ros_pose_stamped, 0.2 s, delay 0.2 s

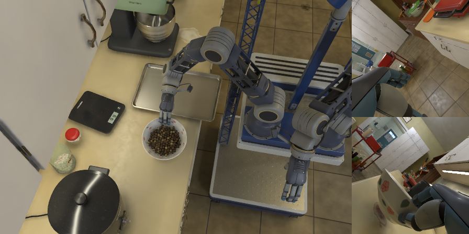R 306 -535 99, 52 0 -85, 85 1 52, 0, tips 13 32 104, 18 43 105, 5 44 104, -10 49 102. L 589 -99 349, 0 0 -100, -100 0 0, 81, tips 13 10 103, 18 -89 104, 3 -89 105, -11 -90 102. Camera 1013 -343 1341, -51 -11 -86, -20 98 -1
right_pose: {position: {x: 0.3064, y: -0.5346, z: 0.0986}, orientation: {x: 0.675, y: 0.685, z: 0.193, w: 0.193}}
right_gripper: {position: 0.0000}
right_thumb: {thumb_x: 0.0128, thumb_y: 0.0321, thumb_z: 0.1044}
right_index: {index_x: 0.0183, index_y: 0.0428, index_z: 0.1054}
right_middle: {middle_x: 0.0049, middle_y: 0.0439, middle_z: 0.1044}
right_ring: {ring_x: -0.0099, ring_y: 0.0485, ring_z: 0.1018}
left_pose: {position: {x: 0.5889, y: -0.0986, z: 0.3487}, orientation: {x: 0.707, y: -0.707, z: -0.001, w: 0.000}}
left_gripper: {position: 0.0806}
left_thumb: {thumb_x: 0.0126, thumb_y: 0.0103, thumb_z: 0.1033}
left_index: {index_x: 0.0178, index_y: -0.0890, index_z: 0.1043}
left_middle: {middle_x: 0.0034, middle_y: -0.0895, middle_z: 0.1053}
left_ring: {ring_x: -0.0106, ring_y: -0.0901, ring_z: 0.1021}

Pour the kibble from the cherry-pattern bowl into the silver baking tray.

right_pose: {position: {x: 0.3065, y: -0.5351, z: 0.1010}, orientation: {x: 0.674, y: 0.684, z: 0.198, w: 0.197}}
right_thumb: {thumb_x: 0.0188, thumb_y: 0.0671, thumb_z: 0.0844}
right_index: {index_x: 0.0150, index_y: 0.0217, index_z: 0.0940}
right_middle: {middle_x: 0.0044, middle_y: 0.0359, middle_z: 0.0996}
right_ring: {ring_x: -0.0097, ring_y: 0.0446, ring_z: 0.1003}
left_pose: {position: {x: 0.5889, y: -0.0984, z: 0.3486}, orientation: {x: 0.707, y: -0.707, z: 0.000, w: 0.000}}
